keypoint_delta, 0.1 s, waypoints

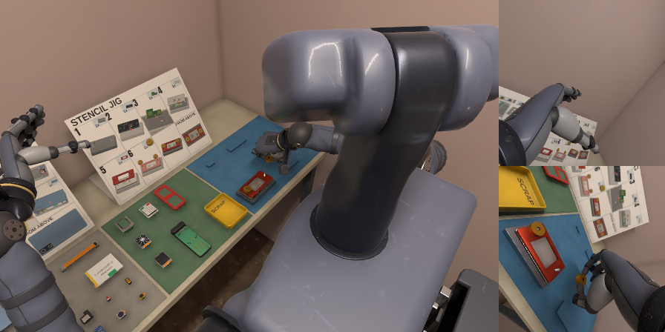R 65 754 801, 15 91 38, -93 0 36, 10, tips 18 29 106, 18 64 108, 6 45 62, -10 42 56, -22 41 51. L -355 384 491, 49 9 87, 82 29 -49, 96, tips 15 12 123, 21 -106 124, 4 -106 125, -13 -107 122, -28 -104 102. Base. Camera 824, 0 70 71, 100 0 0

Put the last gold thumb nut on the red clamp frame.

R487517469490501503510501495t500506498i501492496m500499501r500499501l501499501 L500500500 B500500500
